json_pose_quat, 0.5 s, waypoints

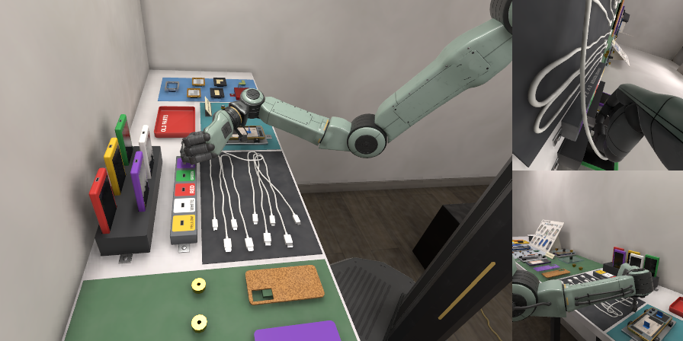R 641 415 60, 63 70 -34, -73 68 7, 0, tips 20 49 128, 26 60 129, 8 54 76, -13 52 68. Base. Camera 108 832 532, 44 -66 -61, -79 -61 9
{"arm": {"position": [0.641, 0.415, 0.060], "rotation": [0.517, -0.307, 0.757, 0.255], "gripper": 0.000, "thumb": [0.020, 0.049, 0.128], "index": [0.026, 0.060, 0.129], "middle": [0.008, 0.054, 0.076], "ring": [-0.013, 0.052, 0.068]}, "base": [0.000, 0.000, 0.000]}

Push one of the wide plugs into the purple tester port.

{"arm": {"position": [0.640, 0.415, 0.057], "rotation": [0.515, -0.308, 0.759, 0.254], "gripper": 0.007, "thumb": [0.022, 0.034, 0.129], "index": [0.024, 0.078, 0.130], "middle": [0.008, 0.053, 0.085], "ring": [-0.013, 0.048, 0.078]}}
